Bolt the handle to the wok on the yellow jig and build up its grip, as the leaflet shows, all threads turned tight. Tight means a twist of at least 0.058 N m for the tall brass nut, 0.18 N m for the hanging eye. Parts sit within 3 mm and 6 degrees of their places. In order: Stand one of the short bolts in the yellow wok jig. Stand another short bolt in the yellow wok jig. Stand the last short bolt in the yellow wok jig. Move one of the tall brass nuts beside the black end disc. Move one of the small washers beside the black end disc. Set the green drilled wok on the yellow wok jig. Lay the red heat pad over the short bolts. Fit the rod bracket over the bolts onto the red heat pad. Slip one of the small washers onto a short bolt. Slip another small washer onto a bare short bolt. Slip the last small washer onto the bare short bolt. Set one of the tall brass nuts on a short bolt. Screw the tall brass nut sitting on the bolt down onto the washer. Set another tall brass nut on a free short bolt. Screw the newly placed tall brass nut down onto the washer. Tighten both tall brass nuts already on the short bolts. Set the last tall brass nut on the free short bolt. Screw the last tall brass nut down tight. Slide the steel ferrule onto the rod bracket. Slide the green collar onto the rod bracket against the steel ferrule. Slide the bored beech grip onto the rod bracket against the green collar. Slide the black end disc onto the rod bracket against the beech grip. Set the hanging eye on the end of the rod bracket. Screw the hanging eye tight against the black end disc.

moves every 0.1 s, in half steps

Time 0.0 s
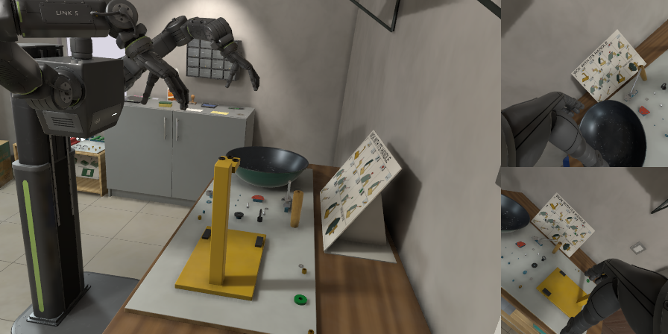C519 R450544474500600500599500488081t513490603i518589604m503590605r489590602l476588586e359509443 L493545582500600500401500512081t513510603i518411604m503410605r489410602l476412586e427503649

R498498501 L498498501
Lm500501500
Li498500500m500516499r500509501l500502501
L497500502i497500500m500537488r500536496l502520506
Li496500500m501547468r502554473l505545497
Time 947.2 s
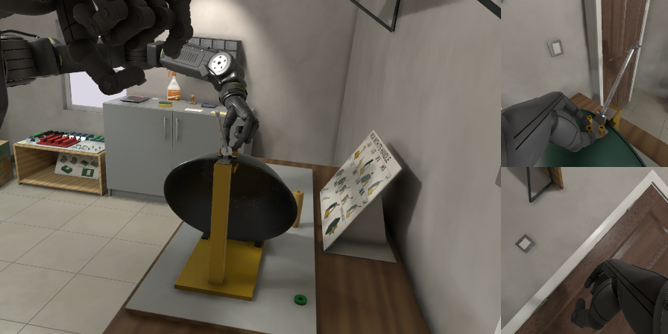C519 R483510320563577491576436489011t514523591i514556592m505536562r492534555l483533550e384526285 L492559444472585455415500553004t512473604i514451605m506463557r492465551l482466546e421518516

L494498502501452502500t500501500
L492498503501428502500t500499500e464456522
L487498502500416500500i499498500m500500502r500500501l500500501e464454519
L486496500499412498500m500501503r500500502l500501502e474466512
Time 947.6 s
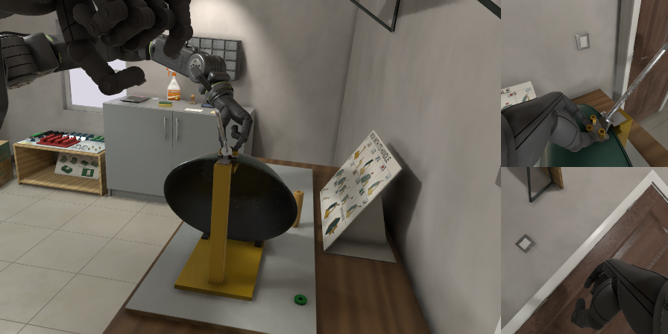C519 R483510320563577491576436489011t514523591i514556592m505536562r492534555l483533550e384526285 L492559444488585449402499522004t512473604i514450606m506463557r492465551l482466546e416512519

L487498499499410498500m500501503
L493496497498424497500m500500502r500500502l500501502
L499494498498452497500m500500502
L500494500498478497500r500500501
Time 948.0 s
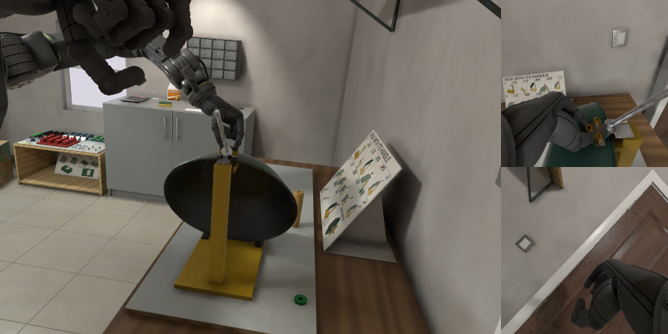C519 R483510320563577491576436489011t514523591i514556592m505536562r492534555l483533550e384526285 L491558444512585449403500477004t511472604i513448606m506464561r492466553l482467549e415510519

Lt502501500r500501501
hold
Lt502501500
Lt501498501i500503500m500499501r500500501l500500501
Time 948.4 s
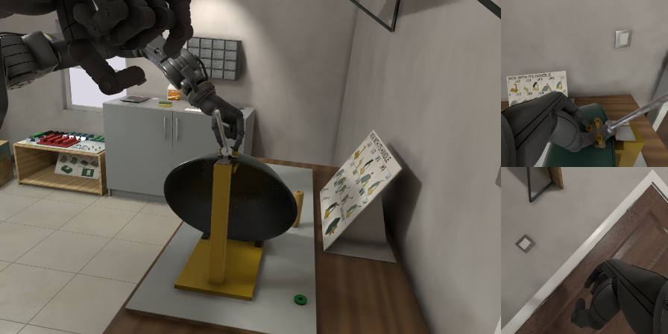C519 R483510320563577491576436489011t514523591i514556592m505536562r492534555l483533550e384526285 L491558444513585449403500475004t512472604i513448606m506464561r492466554l482467549e415510519

L497500499t501496501i501506500
Lt501496500
L499502498i501503499
L499502498500504500500t501494498i501506498m500500498r500500499l501500499
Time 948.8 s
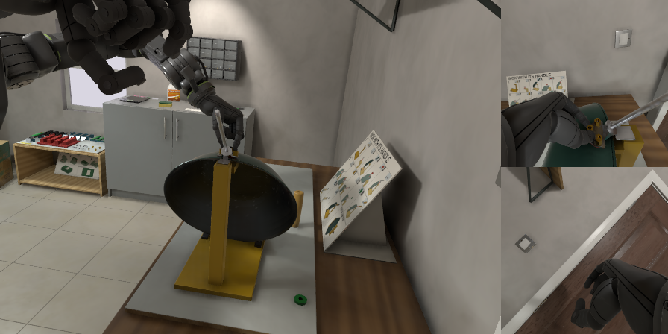C519 R483510320563577491576436489011t514523591i514556592m505536562r492534555l483533550e384526285 L491558444513585449403500475001t512471605i514451606m506463562r492466555l482467550e415510519

L499504498501530502500t501495498i501505498m500500497r500500498l501500498
L502502499501560502500e498510504
L506500501500582500500m500500497r500500498l500500498
L510498501499592498500t501497499r500500498
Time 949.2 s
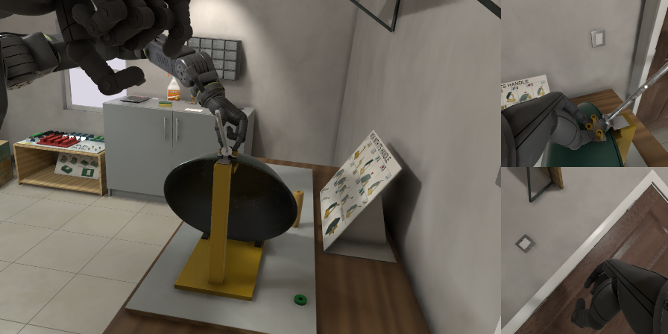C519 R483510320563577491576436489011t514523591i514556592m505536562r492534555l483533550e384526285 L491559444494585448400498509000t513470604i514450606m506463558r492466553l482467547e415511520

L509496499498594497500i500506498m500500498l500499499
L507496496496590498500
L501496494496566498500t499496499r499499499l500499499
hold
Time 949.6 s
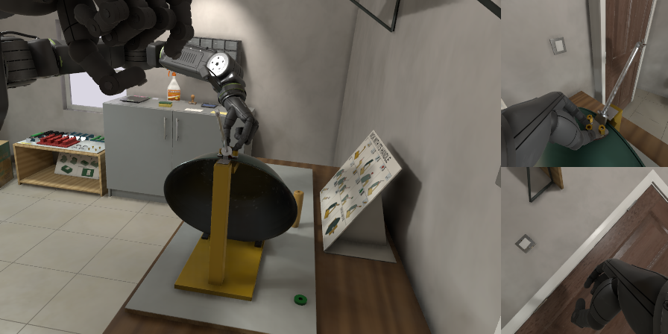C519 R483510320563577491576436489011t514523591i514556592m505536562r492534555l483533550e384526285 L492559444472585455415499552001t513471604i513452605m506463557r492466551l482466546e421518516

L496496498498514497500
L496496501499504498500
hold
L497498499
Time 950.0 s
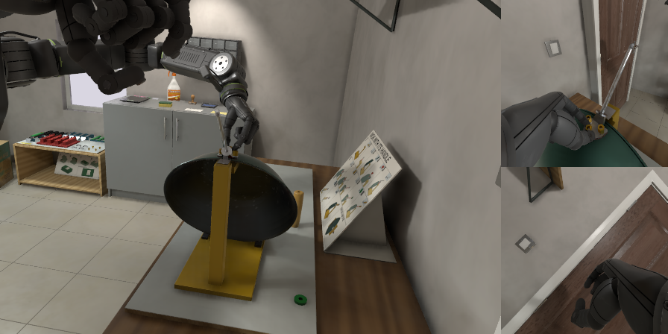C519 R483510320563577491576436489011t514523591i514556592m505536562r492534555l483533550e384526285 L492559443471585456417500555001t512471604i513452605m506463557r491466551l482466546e422519515

hold
Lt500498499i500502499
L498498501500496500500t500499500i500499500
L497496502t500501500
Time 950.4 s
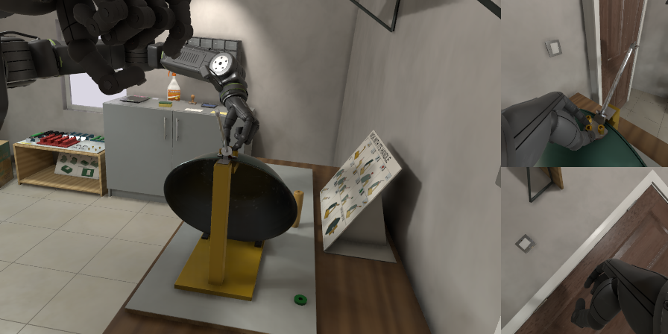C519 R483510320563577491576436489011t514523591i514556592m505536562r492534555l483533550e384526285 L492559443471585456416500554002t512472605i513451605m506463557r491466551l482466546e422519515

L497496502500494500500t500502500i500498500
L497496502500480500500i500498500
L494498502500452500500
L492498503500428500500e463460524
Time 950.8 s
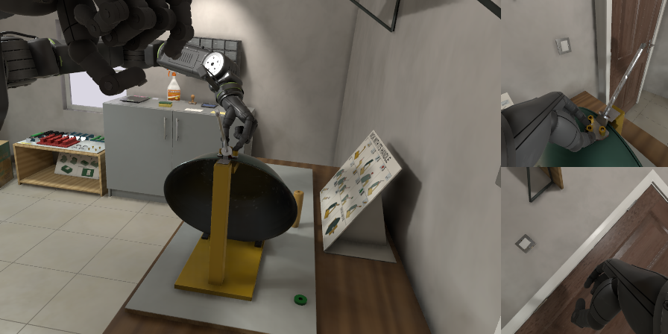C519 R483510320563577491576436489011t514523591i514556592m505536562r492534555l483533550e384526285 L492559444479585452408499539004t512473604i513449605m506463557r491466551l482466546e420517517

L487498502500414500500m500500501r500500501l500500501e466452518
L486498500500412500500m500501503r500500502l500501502e478466510
L486498497499410498500r500500503e492484503
L494494499498424497500m500501503r500500502l501501502e506494494
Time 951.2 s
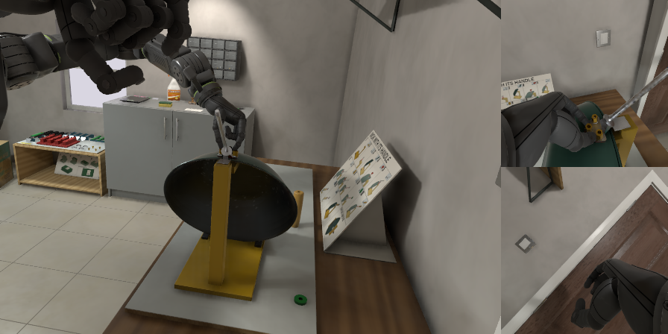C519 R483510320563577491576436489011t514523591i514556592m505536562r492534555l483533550e384526285 L491559444504586448401499490005t512473604i513448605m506464560r491466553l482467548e415511520

L500494500498452497500m500500502
Lr500500501
Lt502500500
L497498499500498500500
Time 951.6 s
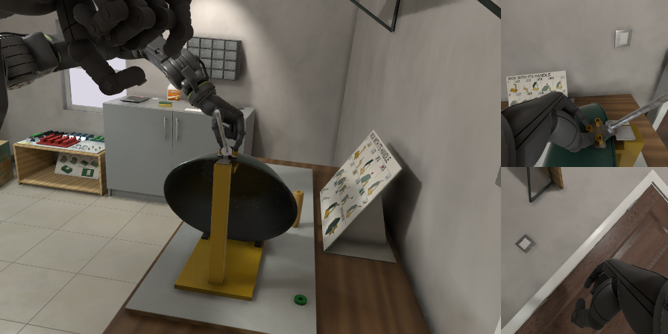C519 R483510320563577491576436489011t514523591i514556592m505536562r492534555l483533550e384526285 L491558444513585449403500475004t512473604i513449605m506464561r491466554l482467549e415511519

hold
hold
L497500499t502498500i500502500m499500501r500500501l500500501
Lt501496500i500505500
L497502499
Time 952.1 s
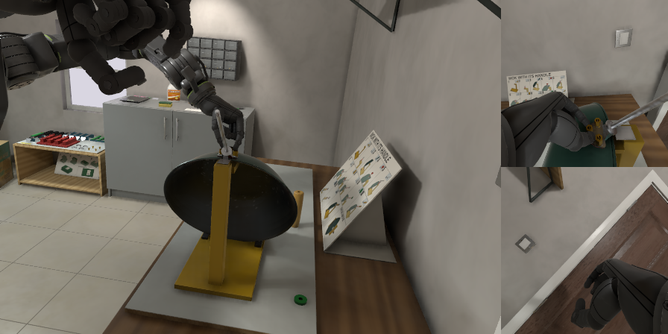C519 R483510320563577491576436489011t514523591i514556592m505536562r492534555l483533550e384526285 L491559444513585449403500475002t512472604i513450606m505464562r491466555l482467550e415511519

L499502498500504500500t501500500i500502500
L499502498500530500500t501496499i501505498m500500499r500500499l500500499
L502502499501560502500m500500497r500500497l500500498
L506500501500582500500t500495499i501507498l501500498
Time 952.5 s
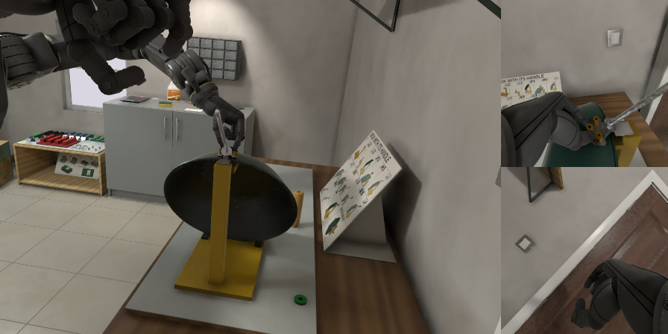C519 R483510320563577491576436489011t514523591i514556592m505536562r492534555l483533550e384526285 L491559444504585448401499490001t513470604i513450606m505464561r491466554l482467549e415511520

L510498501499592498500t500495499l501500498
L509496499498594497500m500500497r500500498l501499498
L506496494496592498500
L501496494496566498500
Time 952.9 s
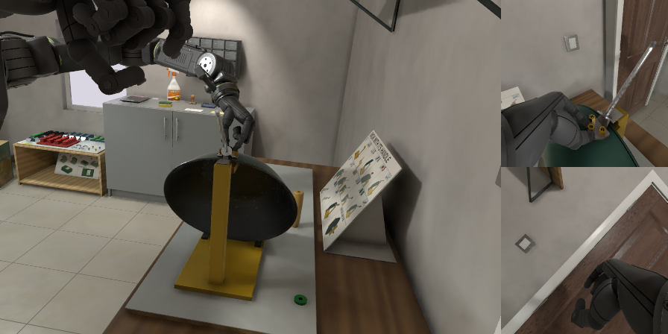C519 R483510320563577491576436489011t514523591i514556592m505536562r492534555l483533550e384526285 L492559444477585453409498541000t512470604i513452605m505464558r492466551l482467546e419516517

L498496494
hold
L493498497499504498500
L494498499
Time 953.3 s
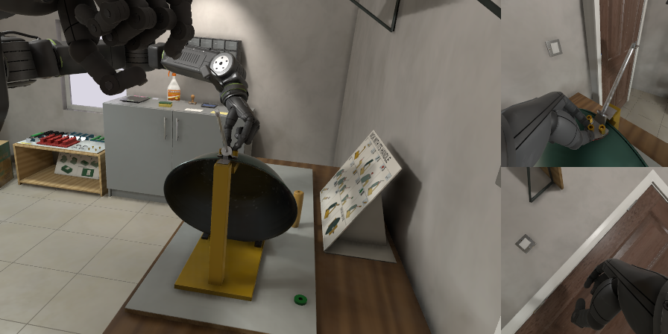C519 R483510320563577491576436489011t514523591i514556592m505536562r492534555l483533550e384526285 L492559444471585456417500555000t511470604i513452606m505464557r492466551l482466546e422519515

hold
hold
L496498498500498500500t501497499i500502499
L494496499500496500500t499500500i500499500
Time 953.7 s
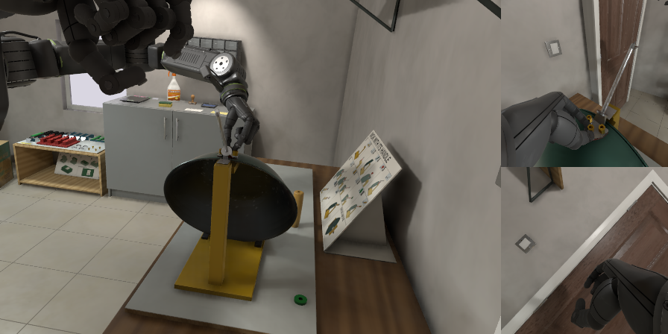C519 R483510320563577491576436489011t514523591i514556592m505536562r492534555l483533550e384526285 L492559444471585455417500555000t511470604i513452605m505464557r492466551l482466546e422519515

L496496501500494500500t500501500
L496496501501488502500t500502500i500499500
L494498502503466501500t501503500i500498500e482474512
L494498502503438501500
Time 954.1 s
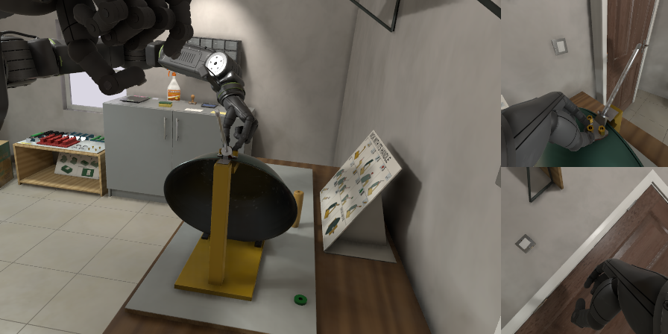C519 R483510320563577491576436489011t514523591i514556592m505536562r492534555l483533550e384526285 L492559444476585453410499545003t511473604i513450606m505464557r492466551l482466546e420518516

L489498502502420499500
L486498500499414498500i500498500m500500502r500500501l500500501e469468518
L486496500497412499500t501500500r500500502
L492496498496414498500m500499503r500500503l500500502
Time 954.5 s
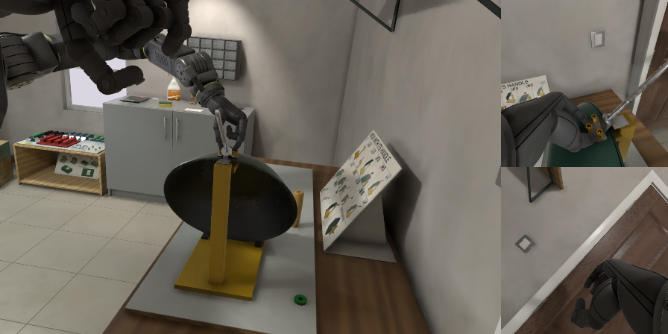C519 R483510320563577491576436489011t514523591i514556592m505536562r492534555l483533550e384526285 L491559444497585448400499503005t511474604i513448606m505464559r492466552l482467547e415511520

L497494499498436497500m500500502r500500502
hold
Lm500500501r500500501l500500501
Lt502500500m500500501
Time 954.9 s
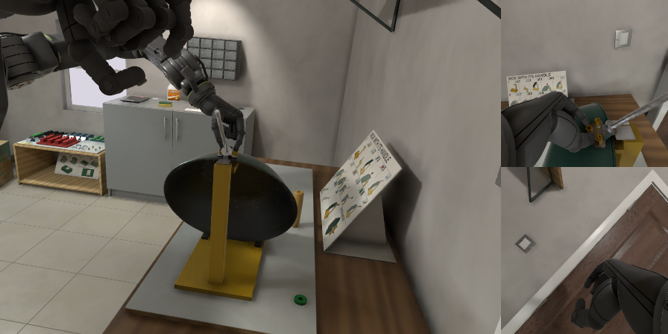C519 R483510320563577491576436489011t514523591i514556592m505536562r492534555l483533550e385526285 L491558444513585449403500475005t511473604i513448606m505463561r492466554l482467549e415511519

hold
hold
Lt501495500i500506500m500500501r500500501l500501501
L499500498t501496500
Lt501496500i500506500
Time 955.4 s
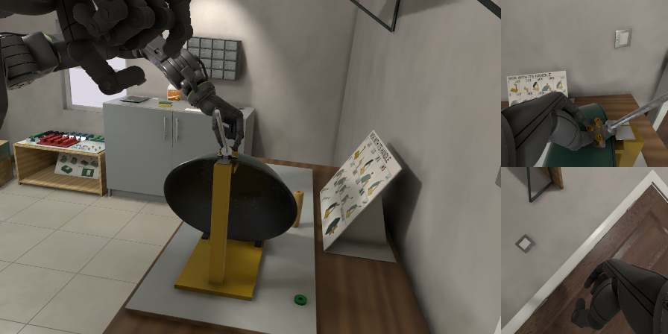C519 R483510320563577491576436489011t514523591i514556592m505536562r492534555l483533550e384526285 L491558444513585449403500475001t512471604i513450606m505463562r492466555l482467550e415510519

L497502499500504500500t501498500i501504499
L498504501500530500500t501495498i501507497m500500498r500500498l501499499
L501504502501560502500m500500497l501500498
L506500501500582500500r500500497
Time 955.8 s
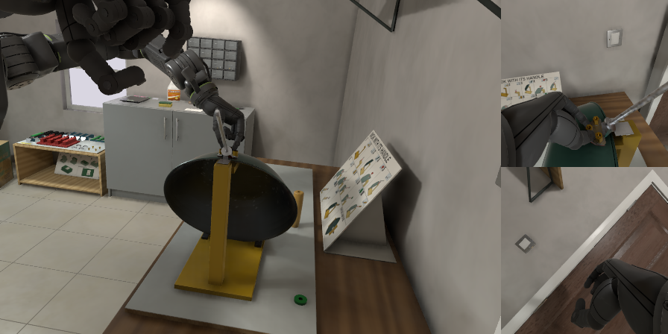C519 R483510320563577491576436489011t514523591i514556592m505536562r492534555l483533550e384526285 L491559444508585448401500484000t512470604i513452606m505463561r492466555l482467549e415511520

L510498501499592498500m500500497l500500498
L511496498496594498500
L507496496496590498500i501505499m500500498r500500498l500499498
L502496496496566498500
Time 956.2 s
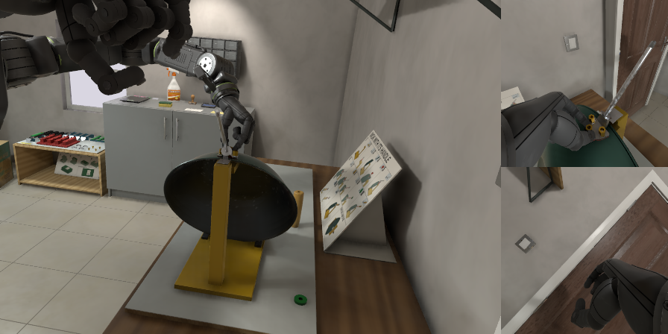C519 R483510320563577491576436489011t514523591i514556592m505536562r492534555l483533550e384526285 L492559444481585452406498535001t513471604i513452605m505463558r492466552l482467547e419516517

hold
L496498498497514499500t499496499m500500499r500499499
hold
hold
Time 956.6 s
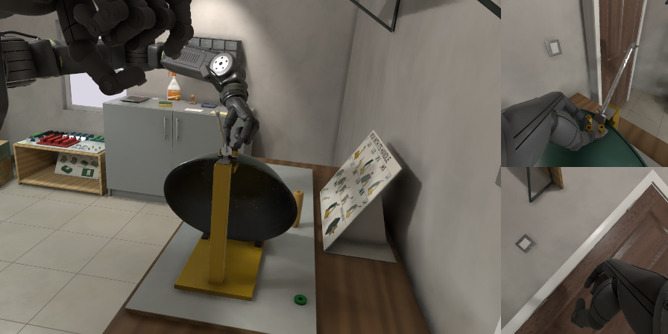C519 R483510320563577491576436489011t514523591i514556592m505536562r492534555l483533550e384526285 L492559443471585456417500555001t513471604i514452606m505463557r492465550l482466546e422519515

hold
hold
L498498501500498500500t500498499i500502499
L497496502500496500500t500499500i500499500
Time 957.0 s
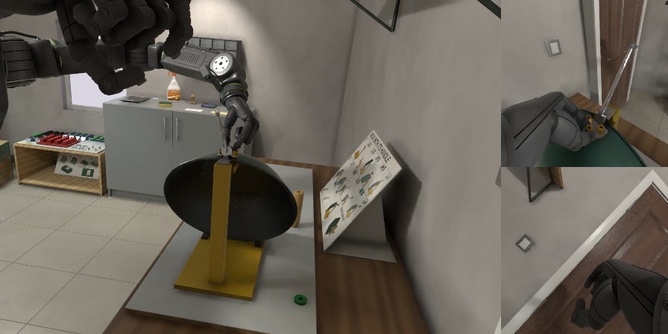C519 R483510320563577491576436489011t514523591i514556592m505536562r492534555l483533550e384526285 L492559443471585456416500555001t512471604i513452606m505463557r492465550l482466546e422519515

L497496502500494500500t500501500
L497496502502490499500t500502500i500498500e495490503
L495498503502466499500t500502500i500498500
L494498502502440499500
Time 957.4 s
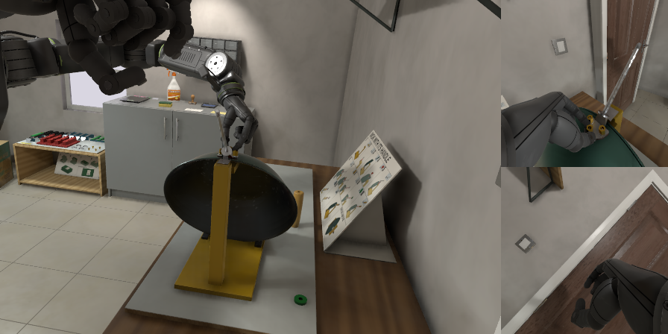C519 R483510320563577491576436489011t514523591i514556592m505536562r492534555l483533550e384526285 L492559444476585453410499544004t512473604i514450606m505463557r492465550l482466546e420517516

L489498502500420500500i499497500m500500501r500500501l500500501
L486496500500414500500t500499500i499498500m500500502r500500502l500501502
L486496497497410499500m500499503
L491496497498414497500t501500500m500500502r500500502l500501502
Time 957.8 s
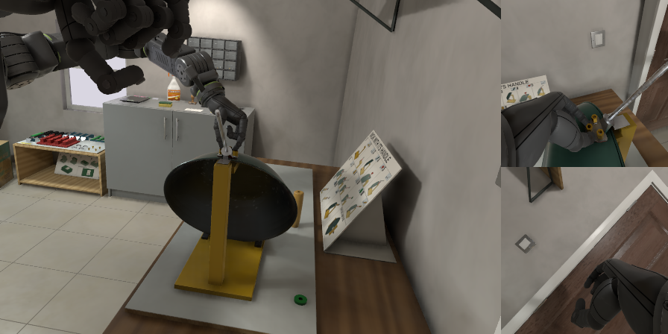C519 R483510320563577491576436489011t514523591i514556592m505536562r492534555l483533550e384526285 L491559444501586448400499496005t512473604i513447606m505463559r492465552l482467548e415510520

L496496498498436497500m500500502
L500494500i500501500r500500502l500500501
Lt501500500m500500502l500500501
hold
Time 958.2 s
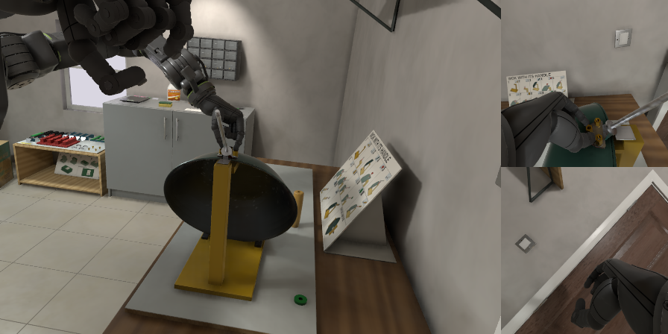C519 R483510320563577491576436489011t514523591i514556592m505536562r492534555l483533550e384526285 L491558444513585449403500475005t511473604i513448606m505463561r492465554l482467549e415509519

Lr500501501
Lt502500501
Lt502496501i501506500m500500501r500501501l501500501
L497500499t501496500
L497502499t501494500i501507500
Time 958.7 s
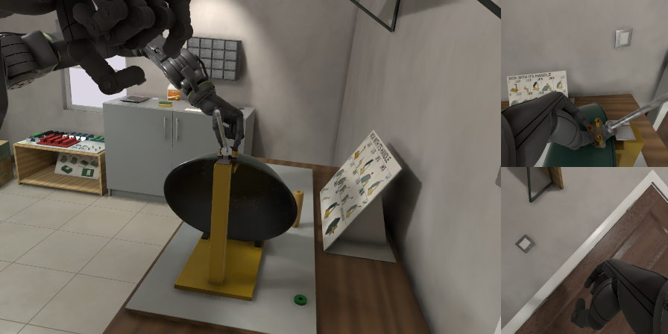C519 R483510320563577491576436489011t514523591i514556592m505536562r492534555l483533550e384526285 L491558444513585449403500475002t512471605i513451606m505463562r492467555l482468550e415509519

Lt501495498i500505498
L499504498500516500500t501493498i501507497m500500498r500500498l500500498
L502504499500546500500i501507497m500500497e496516508
L504502499500574500500i501506497r500500497
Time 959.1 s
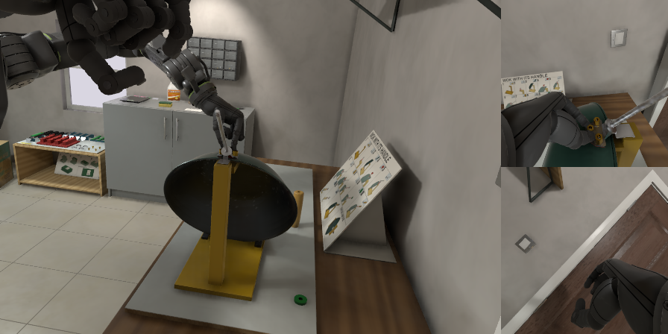C519 R483510320563577491576436489011t514523591i514556592m505536562r492534555l483533550e384526285 L491559444508585448401499484001t512471605i513452606m505463561r492467554l482468549e415510519

L507500500500588500500i501505497m500500497l500500498
L508498497499594498500
L507498496497596499500i501506497m500500497r500499498l500499498
L503496493496580498500
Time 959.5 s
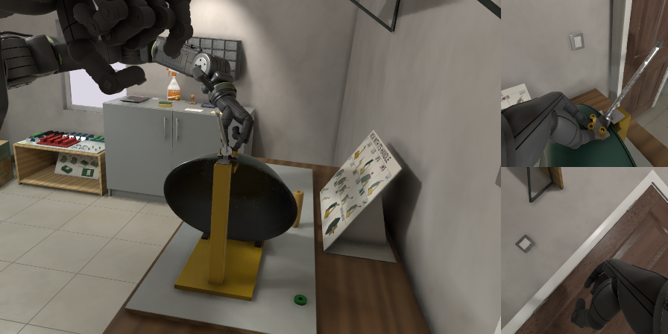C519 R483510320563577491576436489011t514523591i514556592m505536562r492534555l483533550e384526285 L492559444480586452406498535000t513470605i513452606m505463558r492466552l482467547e418515518

L500496493493552497500
hold
hold
hold
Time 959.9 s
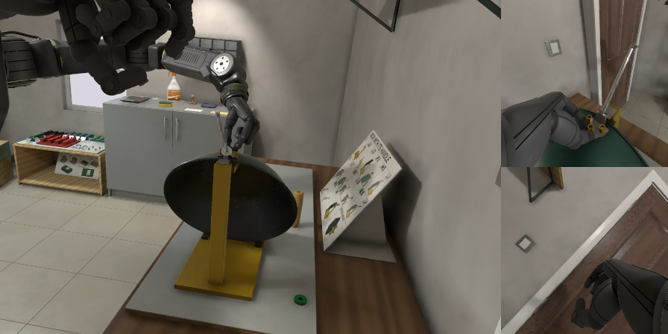C519 R483510321563577491576436489011t514523591i514556592m505536562r492534555l483533550e384526285 L492559444470585456417500556000t512470605i513452606m505463556r492466551l482467546e422519515

hold
hold
hold
L496498498502498499500t502496499i501505499
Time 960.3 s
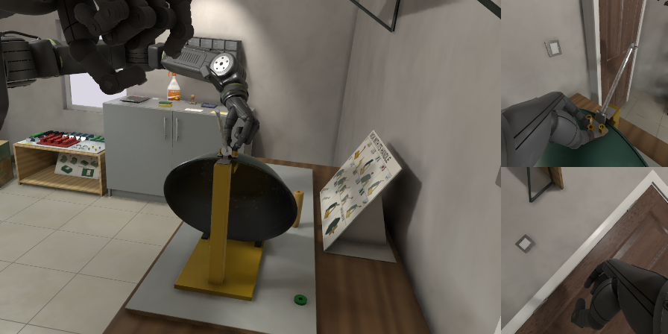C519 R483510321563577491576436489011t514523591i514556592m505536562r492534555l483533550e384526285 L492559444470585456417500556000t511470604i513452606m505463556r492466551l482467546e422519515

L496496498502496499500t500499500i500502500
L494496499500494500500t500501500i500499500
L496496501500488500500t500501500
L494496502501466502500t500502500i500498500
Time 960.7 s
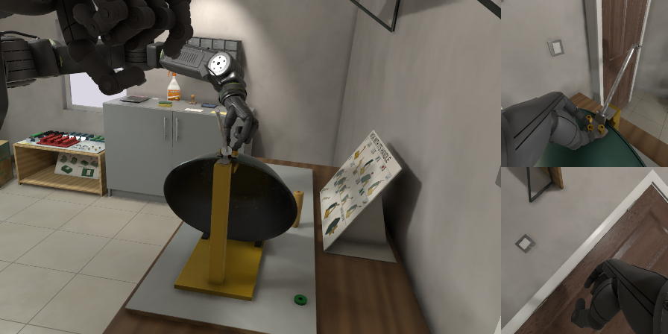C519 R483510320563577491576436489011t514523591i514556592m505536562r492534555l483533550e384526285 L492559444473585455414500552002t511471605i513450606m505463556r492466551l482467546e421518516

L494498502503438501500t501503500i500498500
L489498502500420500500i500497500e464454522
L487498499499412498500e471458514
L487496499497410499500m500500502r500500502l500500501e482476509
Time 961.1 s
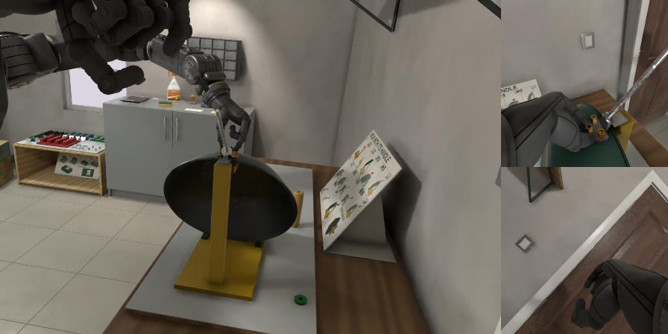C519 R483510320563577491576436489011t514523591i514556592m505536562r492534555l483533550e384526285 L491559444494585448400499509006t512474605i513448606m505463556r492466551l482467546e416512520

L492496498499414498500t501500500m500501503l500500502e501490497
L497494499498438497500m500501503
L500494500498466497500i500501500m500501503r500500502
Lm500500502l500500501
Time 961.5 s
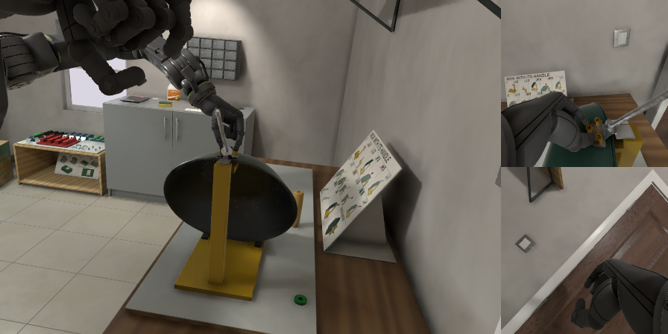C519 R483510320563577491576436489011t514523591i514556592m505536562r492534555l483533550e384526285 L491558444513585449403500476005t511474605i513448606m505464560r492466553l482467548e415511520

Ll500500501
Lm500499501
Lt502500500
L497500499t502494500i500507500m500500502r500500501l501501502
Lm500500501
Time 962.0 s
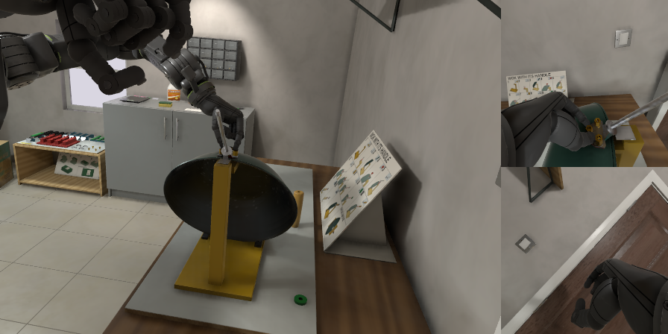C519 R483510320563577491576436489011t514523591i514556592m505536562r492534555l483533550e384526285 L491558444513585449403500475002t512471605i513450607m505464562r492466555l482467550e415511519

L497502499i501508499
Lt501497499i501507498
L499502498500516500500t501493497i502511496m500500498r500500499l500500498
L500502500501546502500m500500497r500500497
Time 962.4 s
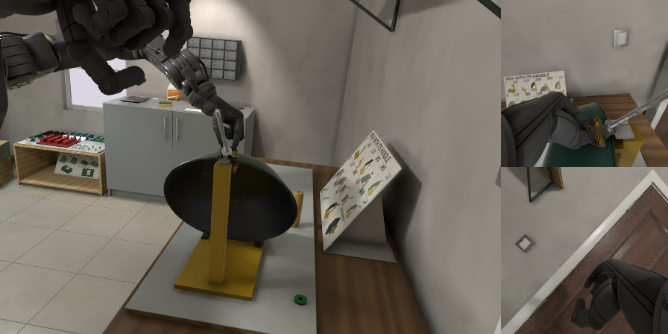C519 R483510320563577491576436489011t514523591i514556592m505536562r492534555l483533550e384526285 L491559444510585448402499480000t512470604i513452606m505464561r492466555l482468549e415511520

L503502501501572502500
L507500500500588500500m500500497l500500498
L510498501498592497500m500500497r499500498
L509498499498594497500
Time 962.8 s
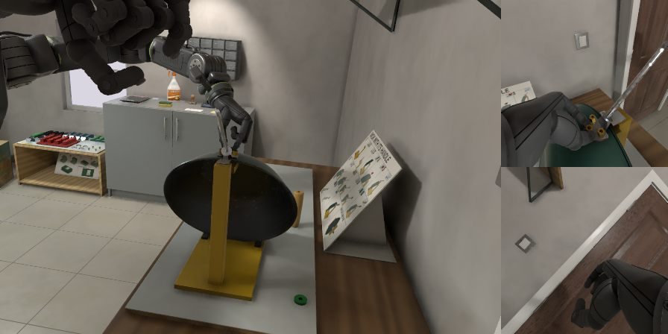C519 R483510320563577491576436489011t514523591i514556592m505536562r492534555l483533550e384526285 L492559444487586450403498522000t512471604i514453606m505463558r492466552l482467547e417514519

L505496497496580498500i501509497m500500498r500500498l501499498
L499496496496552498500
hold
Lm500499498r500499499l500499499
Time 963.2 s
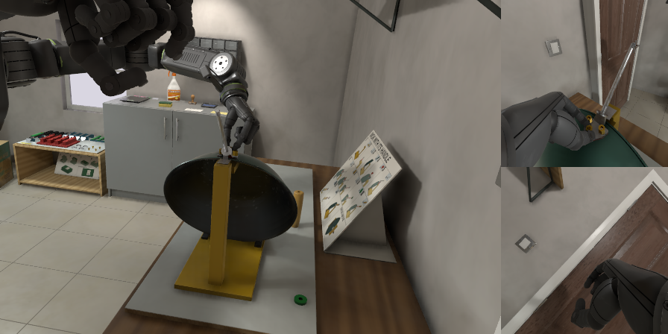C519 R484510320563577491576436489011t514523591i514556592m505536562r492534555l483533550e384526285 L492559443471585456416500555000t513471604i513453606m505463556r492466550l483467546e422519515

L496498501
hold
hold
L498498501500498500500t500494499i501507498
